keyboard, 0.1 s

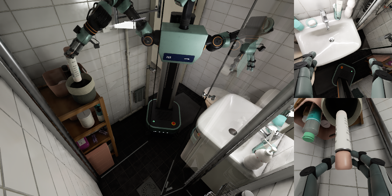R -367 359 637, -74 64 -21, 28 1 -96, 34, tips 0 -26 145, 12 26 146, -12 25 146. L 580 449 690, -3 92 -40, -96 -14 -25, 126, tips 0 75 145, 12 -74 147, -12 -74 147. Camera 1637, 3 73 69, 100 -5 0

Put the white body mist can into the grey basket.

R> x15
